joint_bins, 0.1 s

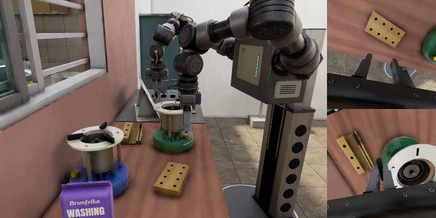R joints 116 13 -115 92 -69 24 95, 553 -121 246, 1 0 -100, -96 28 -1, 9. L joints 121 38 -122 109 -71 19 -34, 503 300 237, 0 0 -100, -20 -98 0, 44. Torso joints 661. Base. Camera 696 1030 542, -15 -94 -31, -99 15 0

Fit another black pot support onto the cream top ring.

129 129 134 145 128 124 148 0 128 128 128 128 128 128 128 102 128 128 128 128
